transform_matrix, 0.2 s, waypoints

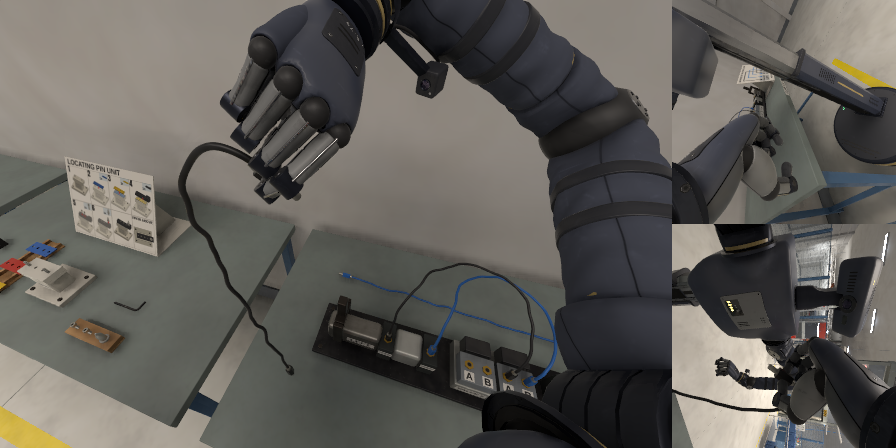R 305 -5 624, 0 73 -69, -99 11 12, 3, tips 19 34 106, 18 58 107, 7 45 63, -10 43 56, -22 41 51. L 161 322 157, 29 -34 -89, 55 82 -14, 16, tips 17 -25 106, 17 -69 107, 7 -44 74, -10 -40 66, -21 -39 59. Base. Camera 128 -22 746, 68 -19 -71, -27 -96 0
right matrix: -0.165 -0.986 -0.005 0.305 -0.680 0.110 0.725 -0.005 -0.715 0.123 -0.688 0.624; gripper: 0.003; thumb: 0.019 0.034 0.106; index: 0.018 0.058 0.107; middle: 0.007 0.045 0.063; ring: -0.010 0.043 0.056; little: -0.022 0.041 0.051
left matrix: -0.785 0.549 0.288 0.161 0.451 0.824 -0.343 0.322 -0.425 -0.139 -0.894 0.157; gripper: 0.016; thumb: 0.017 -0.025 0.106; index: 0.017 -0.069 0.107; middle: 0.007 -0.044 0.074; ring: -0.010 -0.040 0.066; little: -0.021 -0.039 0.059
base: 0.000 0.000 0.000

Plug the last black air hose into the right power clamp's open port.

right matrix: -0.113 -0.993 -0.027 0.288 -0.698 0.060 0.714 0.000 -0.707 0.099 -0.700 0.609; gripper: 0.000; thumb: 0.019 0.049 0.096; index: 0.021 0.044 0.100; ring: -0.010 0.044 0.055
left gripper: 0.017; thumb: 0.017 -0.025 0.107; index: 0.017 -0.069 0.108
